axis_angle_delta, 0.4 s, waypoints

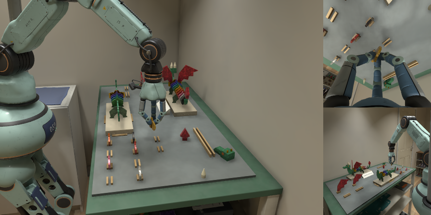R 514 -207 110, -1 -1 -100, 92 38 -1, 2, tips 0 -12 147, 6 5 146, -6 5 146. Base. Camera 449 -1037 514, 11 91 -39, 99 -11 1

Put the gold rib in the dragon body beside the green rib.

position: -4.2 6.7 4.4; rotation: -0.01 0.02 1.00 25.6; gripper: 0.0; thumb: 0.0 1.3 -0.6; index: -1.3 -0.9 -0.9; middle: 1.2 -0.9 -0.9
